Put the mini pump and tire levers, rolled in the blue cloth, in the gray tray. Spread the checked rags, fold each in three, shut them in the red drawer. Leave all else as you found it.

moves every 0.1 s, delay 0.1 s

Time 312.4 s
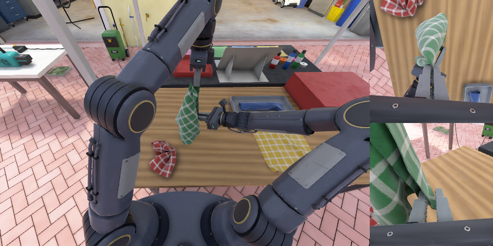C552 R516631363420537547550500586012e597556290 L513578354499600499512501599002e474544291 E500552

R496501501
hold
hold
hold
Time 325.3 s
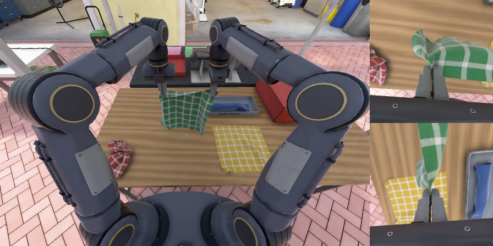C552 R531597362500600500501500600002e563542291 L479597363500600500600500499002e449540291 E500552

R496504529 L496504529
R500504533 L499505533
R501505534 L500505534
R500506534 L501506534
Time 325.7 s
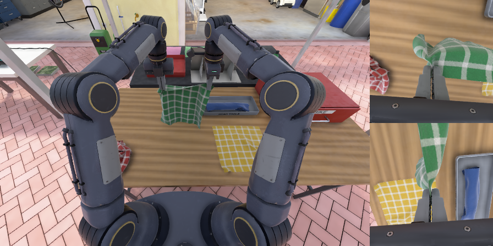C552 R529599377500600500501500600002e557549302 L477599377500600500600500499002e452547301 E500552

R500506531 L500506531
R500507523 L500507523
R500508516 L500508515
R500510507 L500510506
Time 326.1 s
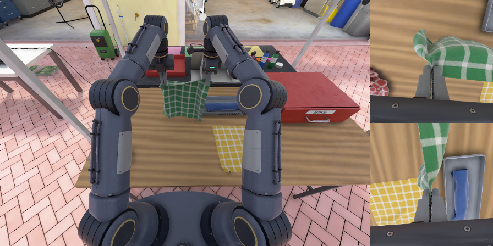C552 R529602388500600500501500600002e551560314 L477602389500600500600500499002e458559313 E500552

R500512501 L500512501
R500513498 L500513498
R500514496 L500514497
R500513492 L500513493
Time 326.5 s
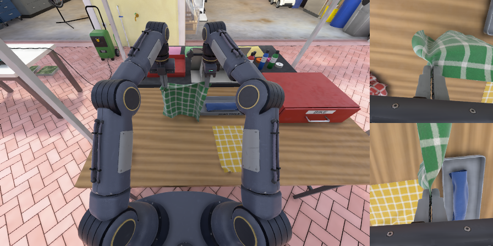C552 R529607390500600500501500600002e550562316 L477607390500600500600500499002e458560315 E500552

R500512487 L500513487
R500512481 L500512480
R500512477 L500512477
R500513474 L500512475
